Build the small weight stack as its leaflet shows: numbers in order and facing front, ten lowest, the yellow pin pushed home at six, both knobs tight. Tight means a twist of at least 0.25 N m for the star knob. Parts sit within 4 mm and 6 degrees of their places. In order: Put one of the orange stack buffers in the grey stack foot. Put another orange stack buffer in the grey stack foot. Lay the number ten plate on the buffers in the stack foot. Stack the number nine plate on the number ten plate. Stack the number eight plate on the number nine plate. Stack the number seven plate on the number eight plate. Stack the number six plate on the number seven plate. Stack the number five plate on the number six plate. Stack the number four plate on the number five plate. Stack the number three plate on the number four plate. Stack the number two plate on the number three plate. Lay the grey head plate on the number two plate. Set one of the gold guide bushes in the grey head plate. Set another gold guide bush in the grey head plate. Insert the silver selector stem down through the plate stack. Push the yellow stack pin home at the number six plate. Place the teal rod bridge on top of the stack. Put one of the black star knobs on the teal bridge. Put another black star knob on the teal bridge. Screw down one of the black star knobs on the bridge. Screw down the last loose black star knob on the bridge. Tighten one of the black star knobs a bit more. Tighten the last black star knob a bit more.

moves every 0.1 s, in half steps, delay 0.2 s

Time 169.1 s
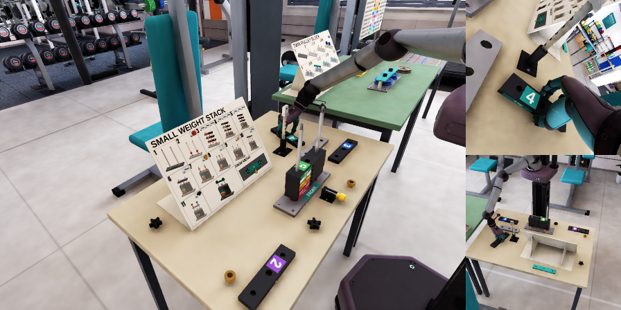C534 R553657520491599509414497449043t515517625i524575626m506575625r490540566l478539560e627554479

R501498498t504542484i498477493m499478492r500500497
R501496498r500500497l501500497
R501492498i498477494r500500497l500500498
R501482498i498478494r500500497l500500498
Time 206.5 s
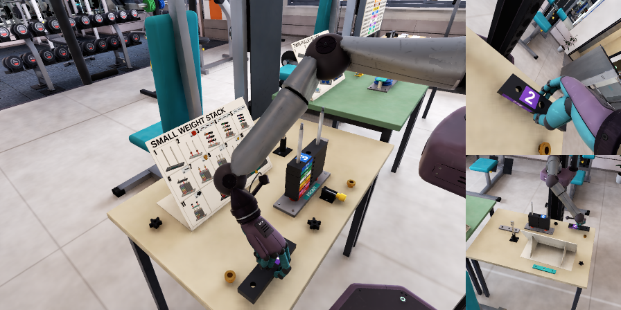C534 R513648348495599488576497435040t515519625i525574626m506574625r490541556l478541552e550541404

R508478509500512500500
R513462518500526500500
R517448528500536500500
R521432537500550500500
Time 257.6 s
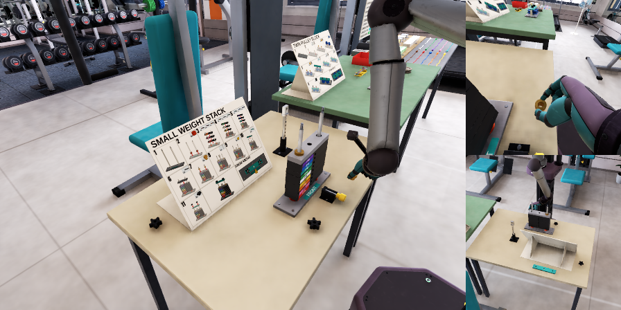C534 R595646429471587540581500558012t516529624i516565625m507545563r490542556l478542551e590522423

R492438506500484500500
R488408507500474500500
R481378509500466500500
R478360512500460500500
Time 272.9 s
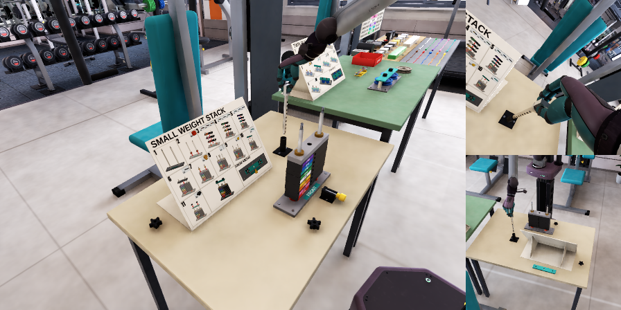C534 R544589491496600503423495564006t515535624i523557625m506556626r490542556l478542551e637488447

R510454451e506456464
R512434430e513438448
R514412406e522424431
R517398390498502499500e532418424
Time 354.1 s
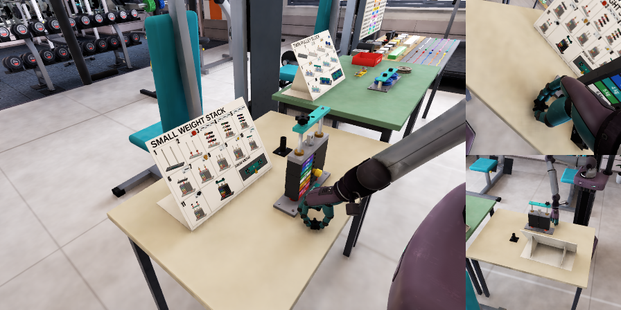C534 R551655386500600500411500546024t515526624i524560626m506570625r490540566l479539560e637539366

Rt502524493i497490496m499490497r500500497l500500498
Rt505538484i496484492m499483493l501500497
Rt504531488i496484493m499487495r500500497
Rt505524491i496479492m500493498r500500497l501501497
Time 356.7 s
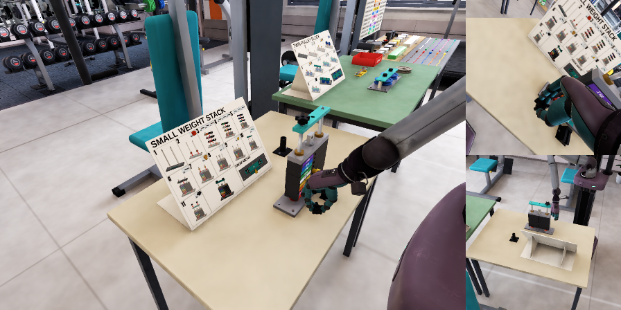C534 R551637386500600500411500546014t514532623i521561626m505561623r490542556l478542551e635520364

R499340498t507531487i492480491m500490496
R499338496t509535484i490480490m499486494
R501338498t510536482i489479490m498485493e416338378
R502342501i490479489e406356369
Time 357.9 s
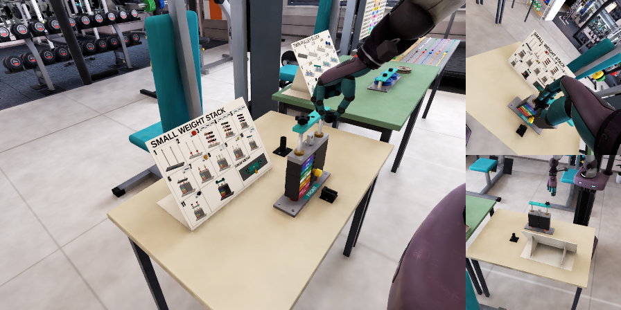C534 R554572400500600500412500547012t514532624i524559627m505561624r490543556l478542551e605461330

R536518643498506506500
R531528623498504508500
R524532596500504508500
R515528563500502506500
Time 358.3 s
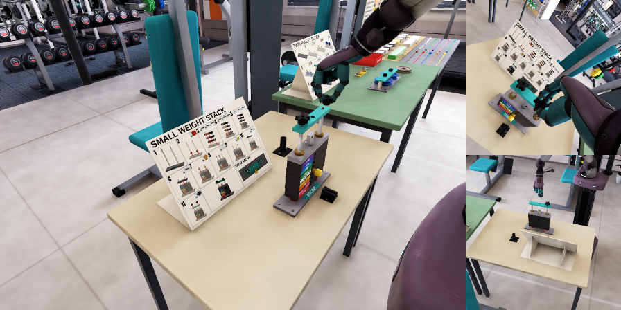C534 R561573429497600499413498550012t514532624i525558626m505561624r490543556l478542551e608474350

R509520534501502504500
R504510514
hold
hold
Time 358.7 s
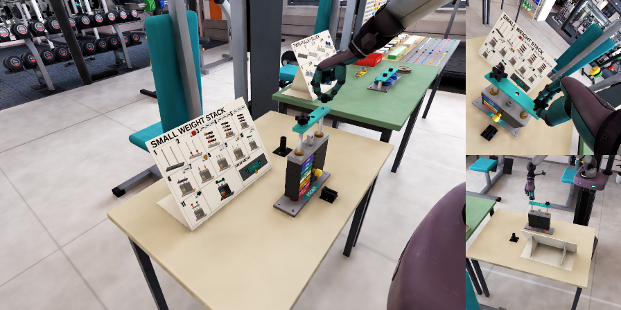C534 R563578440494600498414496551012t514532624i525558626m505561624r490543556l478542551e610481357

hold
hold
Rt510539480i492469484m500488494
hold
hold
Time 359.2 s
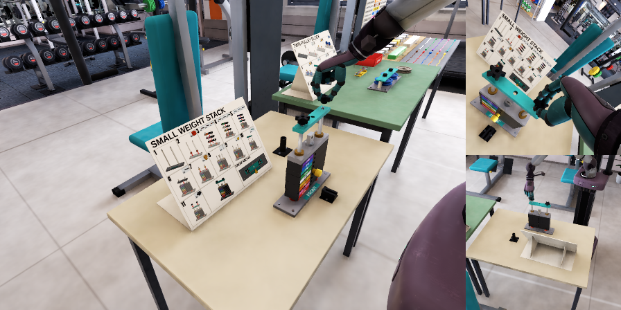C534 R564578440493600498414495551012t514532624i525558626m505561624r490543556l478542551e610482357

R499502498
R499506498499500502500
R498510499
R500514500499500504500
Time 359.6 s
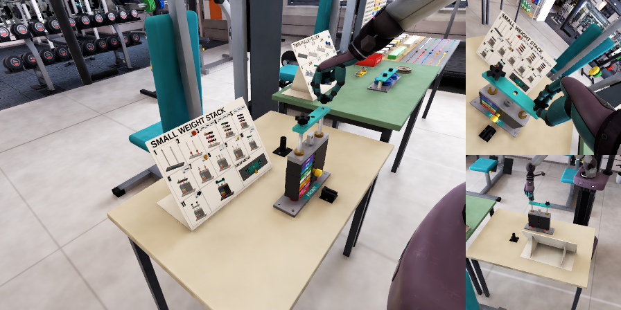C534 R563579440493600498414495551012t514532624i525558627m505560624r490543556l478542551e610482358

R500516500
R500514500
R499510498
R499506498500502500500
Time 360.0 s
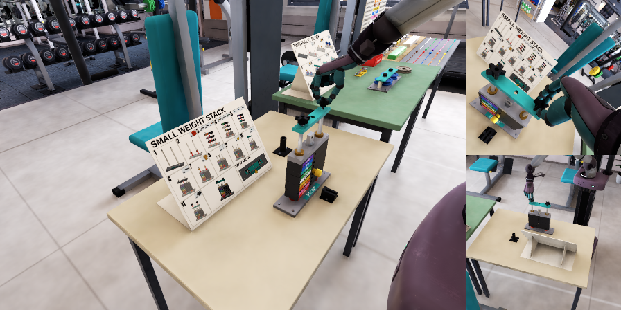C534 R563581441492600497414494551012t514532624i525558627m505560624r490543556l478542551e612484359

Ri493469483m500490496
hold
hold
R499500498500514500500
R499500498500532500500
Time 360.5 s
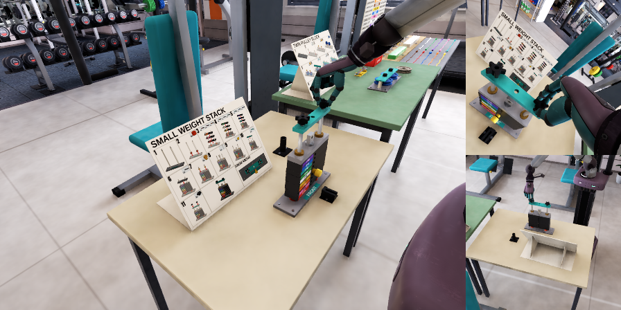C534 R563582441492600497414494551012t515531624i524558627m505559623r490543556l478542551e612485359

R499500498500554500500
R499500498500572500500
R499502498500584500500
R499502498500586500500i493469483m500492497
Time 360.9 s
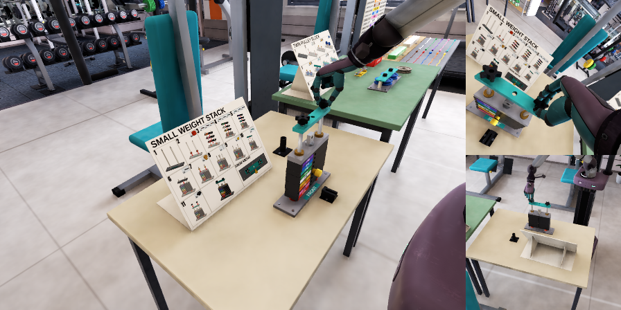C534 R563582441491600499426494567012t515531624i524558626m505559623r490543556l478542551e609479356

R499502498500576500500
R499500498500560500500
R498500499500538500500
Rt508531488i494476489m500493498
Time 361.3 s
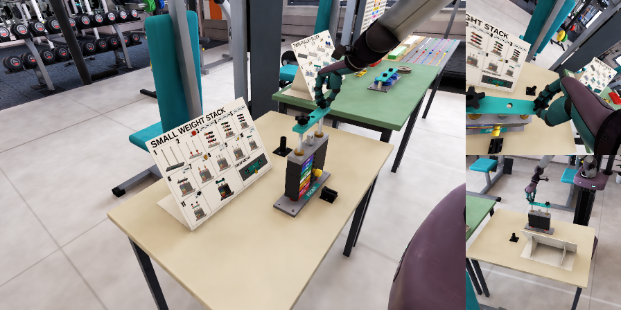C534 R563582440491600503464494593012t514531624i524558626m505560624r490543556l478542551e595472352

Rt503511497i498491497m500498499
Rt500499500i499501500m500501500
Rt500498499i500504500m500503500
Rt501496499i500506499m500505500
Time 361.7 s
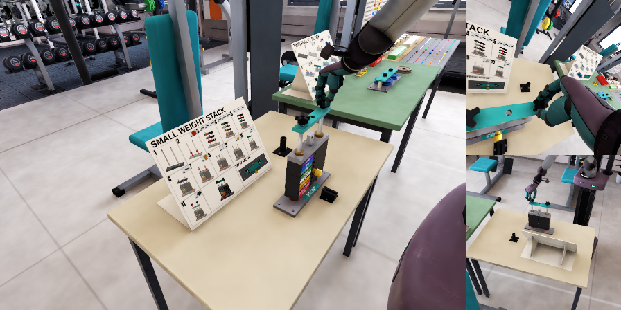C534 R563582441492600504476494597014t514530624i525557626m506560624r490543556l478542551e591470352

Rt502487500i499517499m500518501r500498503l500498504
R501500498t503487500i499519498m500521501r500497504l500499503
Rt502489500i498519498m501520501r500498507l501498506
Rt501499501i499505500m501502501l501499504
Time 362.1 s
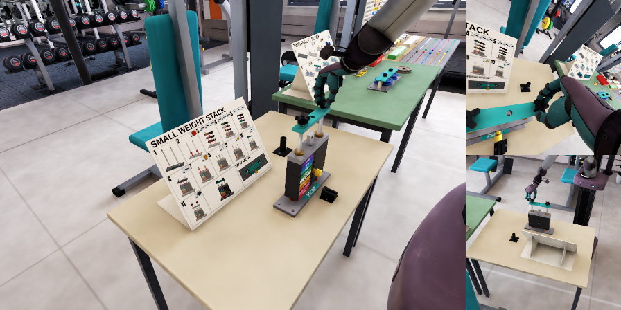C534 R563582441492600504475494597033t514521624i525568626m506571624r490542558l478540553e591471352

Rt500503501i500498501m501494501r500500504l500500503
Ri500494501r500500502l500500502
Rr500500502
Ri500498500r500500502
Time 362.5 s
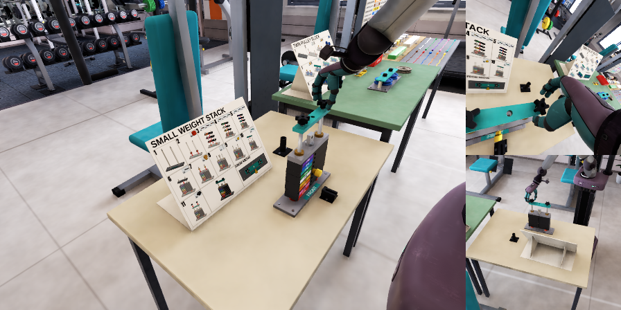C534 R563583441492600504475494597045t516517625i523577625m507577625r490540564l478540557e591471352

Rl501500501
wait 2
R501490498
R501482498
R501472498
R499466496
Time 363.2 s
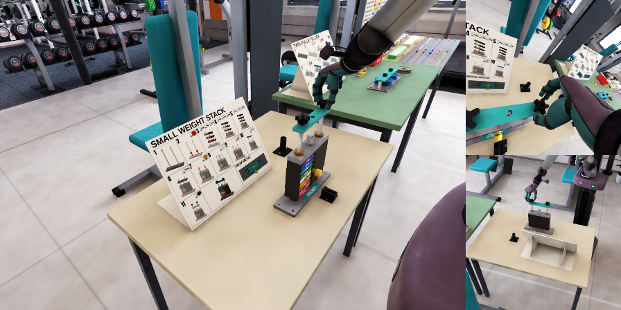C534 R563582441492600504476494597041t515519625i524574625m507575625r490540566l479539559e591470351

R501466498
R501472496
R501482498
hold
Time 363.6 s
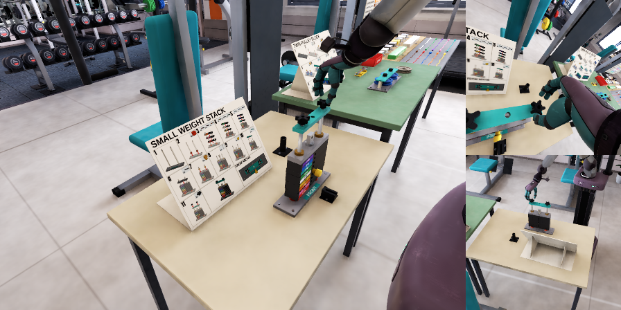C534 R563577441492600504476494597041t515519625i524574625m507575625r490540566l479539559e588468348

hold
hold
hold
Rt504503500i501504500
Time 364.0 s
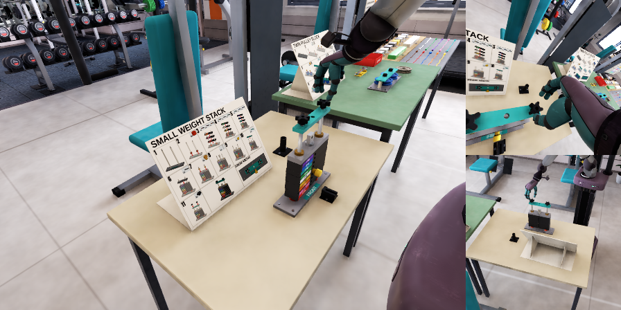C534 R563575441492600504475494597041t515519625i524574625m507575625r490540566l479539559e588467348

Rt528515498i501520500m500511502r500499505l500500501
Rt548537486i502541493m499534502r499509534l500499514
Rt548556469i502557478m499558492r494551554l492520540
Rt522565456i502547474m498560479r493595532l483562539
Rt494553461i501525482m498539480r494595497l481577515
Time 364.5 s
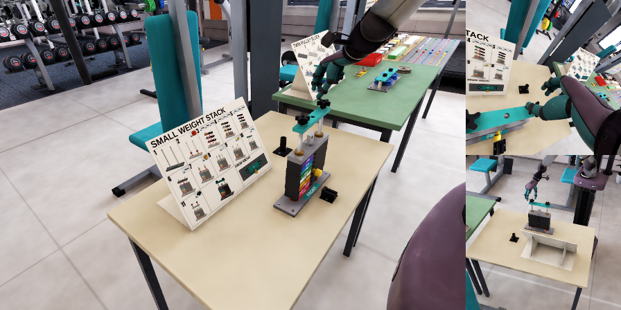C534 R563575441492600504476494597045t553540619i525604623m506597629r489541587l479538567e588467348

Rt486531477i500508492r497558477l485561489
Rt491511492i498498502m499503498l494526486
Rt497494505i493479517m499479513r500496503
Rt493478513i490447527m499432515r502455521l502484510
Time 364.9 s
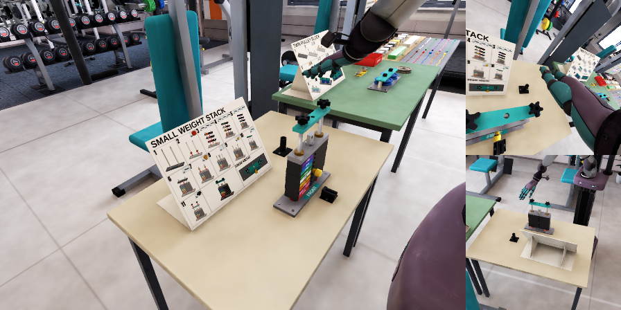C534 R563575441492600504476494597026t560602575i526639601m504647608r483643599l459617591e588467348

Rt482464513i492426522m501404482r505411504l512441509
Rt470455502i498430507m503423455r507410466l519424480
Rt472463494m502463456r506443450l515442460
Rt480476495i501482497l510478465
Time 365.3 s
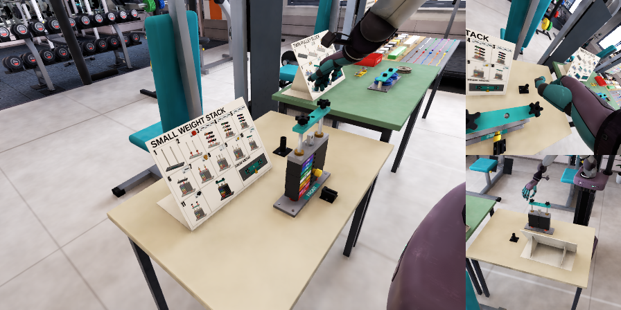C534 R563575441492600504476494597000t542569588i516568629m505551599r487557606l468561599e588467348

Rt492491496i500497499m500498493
Rt495497497i499500500m500500495r500500494l501500494
R503500497502502501500t498498497
R505500495506508502500
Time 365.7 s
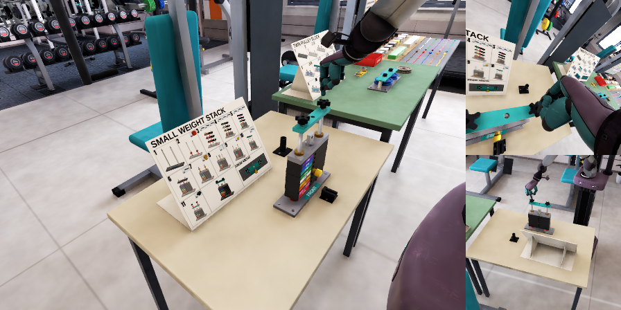C534 R563575441492600504476494597000t524546583i517549625m506543576r490540569l478539563e588467348

R510502495513518504500i500499500
R517506492522530504500t498500499
R524508488528540504500
R527510487532544505500
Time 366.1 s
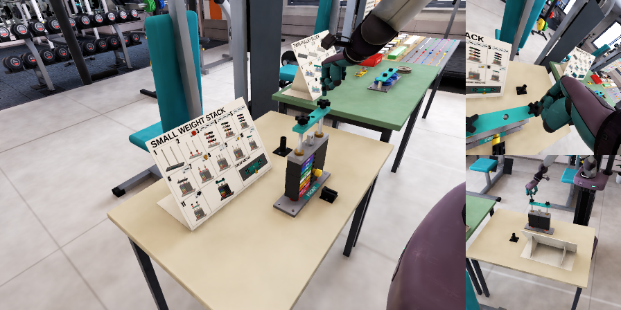C534 R564576441491599511484488598000t522544581i517548624m506544574r490540566l478539560e591467347

R522508488530542504500
R517506490524532503500e530516513
R510500495516520501500e514510510
R505500495e509506507
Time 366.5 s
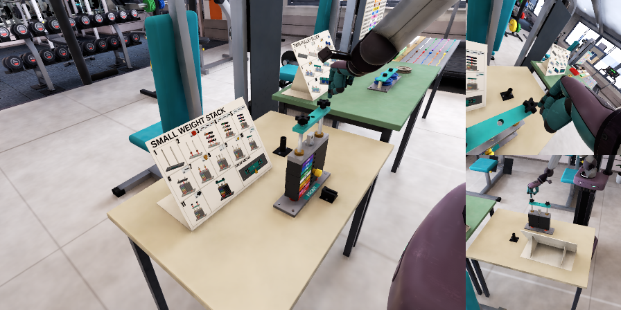C534 R569577440493595529508471595000t521544581i517547624m506544574r490540566l478539560e599469347

Re501504502
hold
hold
hold
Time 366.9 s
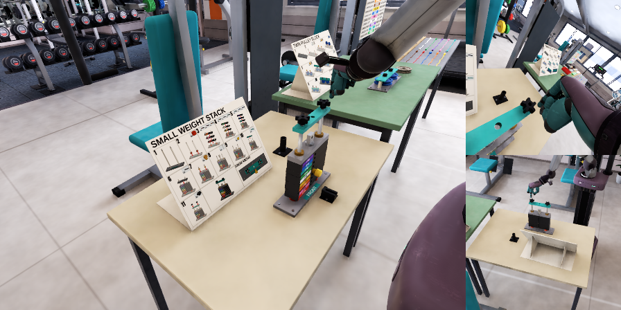C534 R569578440495594533512468594000t521544581i517547624m506544574r490540566l478539560e600470348

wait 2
R501510498
R501520498500502500500
R501526498
R501524496
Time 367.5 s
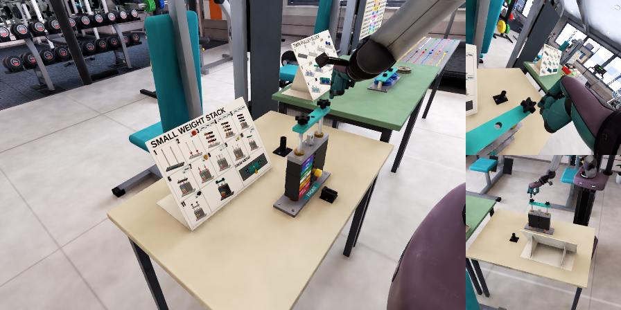C534 R569579440495594533512468594000t521544581i517547624m506544574r490540566l478539560e600471349

R499516489
R495508482
R489502474
R482500470
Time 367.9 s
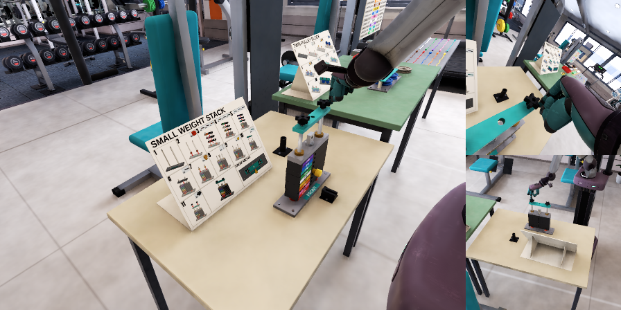C534 R569582439495594533513468594000t521544581i517548625m506544574r490540566l478539560e600472351

R472500473
R465498484i500498499
R459498497
R460498507e483508516
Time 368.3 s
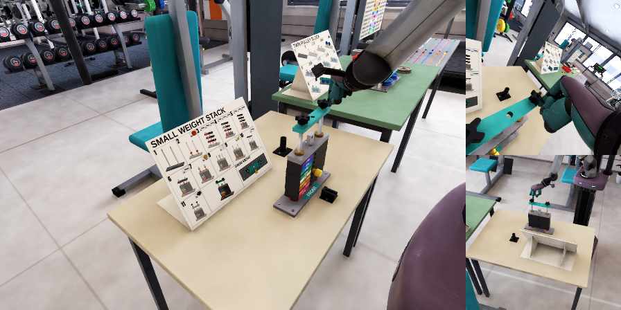C534 R566583435495594533513468594000t521544581i517549625m506544574r490540566l478539560e598472351

R465498519
R477498531i500501500
R490498535i499504502
R505498535
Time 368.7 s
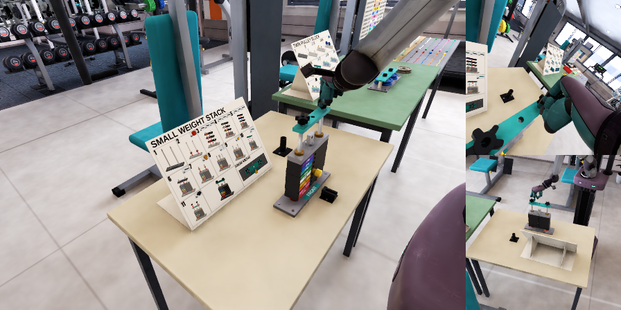C534 R560583438495594533513468594000t521544580i518544623m506544574r490540566l478539560e596473353

R516498530
R529500523i499507503
R538500513i499507503
R544500500i499506502
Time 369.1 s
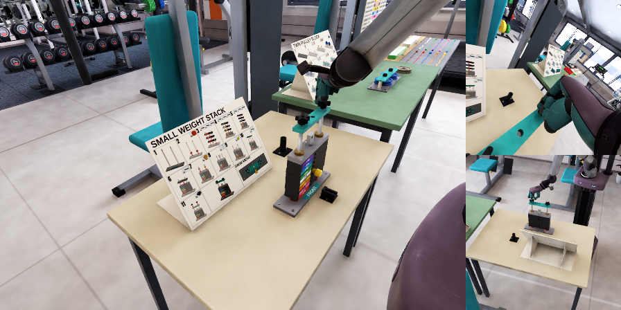C534 R560583443495594533512468594000t521544580i518545623m506544574r490540566l478539560e596474355

R544498485
R538498476
R528498466i499503501
R513500462
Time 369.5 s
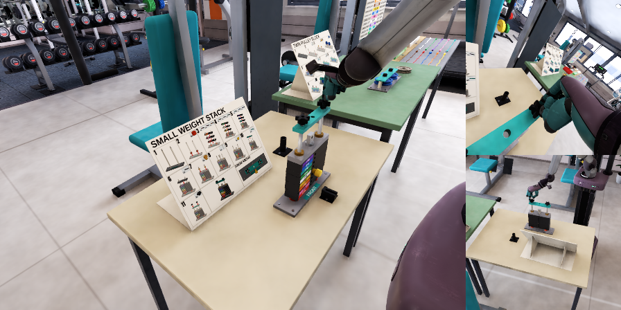C534 R567583442495594533512468594000t521544580i517552626m506544574r490540566l478539560e599474354

R498500462
R485500465i500497499
R473500471i501495499e492498498
R464500481i501494498
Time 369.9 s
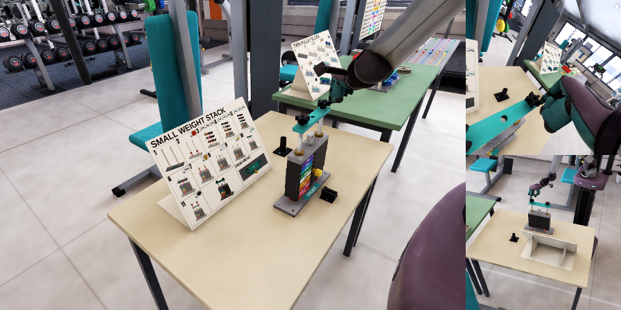C534 R568583437495594533513468594000t521544580i516557627m506544574r490540566l478539560e600472351

R457500496i501492498
R452500507
R459500521i501496499
R470498531i501497499
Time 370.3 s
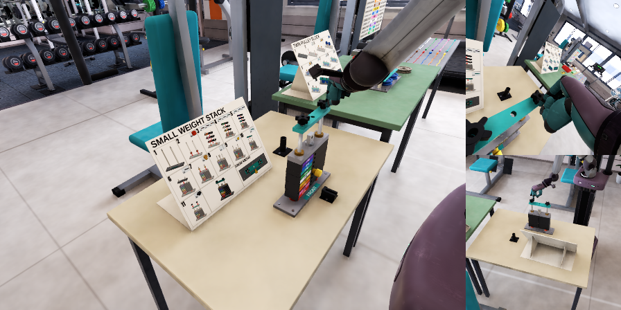C534 R563583435495594533513468594000t521544580i517547624m506544574r490540566l478539560e598472352

R488498536i500498499
R502498536
R518498530
R529500521i499506503
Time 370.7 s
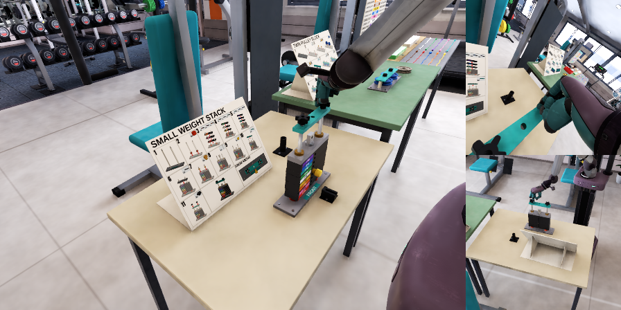C534 R559583441495594533512468594000t521544580i519540621m506544574r490540566l478539560e595474355

R534498512i498508503
R530498502i498508503
R523498498i499504501
Ri499504501
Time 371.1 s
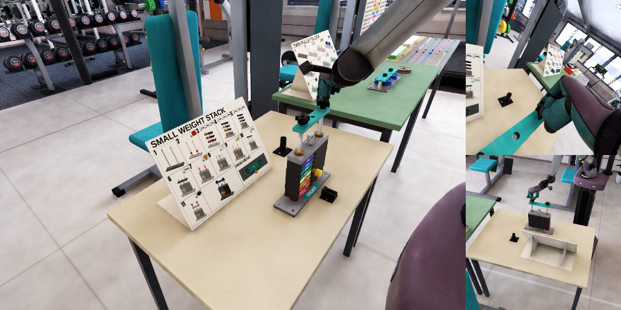C534 R562583444495594533512468594000t521544580i518546624m506544574r490540566l478539560e597475355

Ri499504501
R507500496i499504501
hold
hold
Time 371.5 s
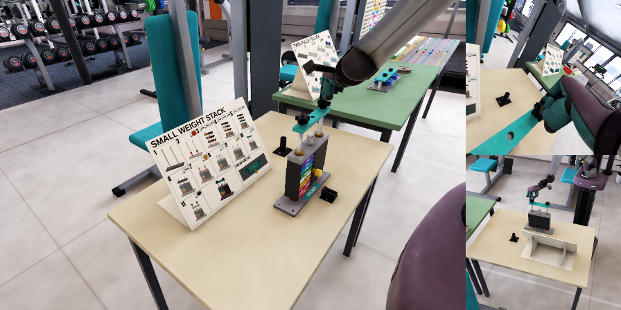C534 R564583444495594533513468594000t521544580i517548625m506544574r490540566l478539560e598475355

R510500495
R516500494
R525500484
R532500476i499503501
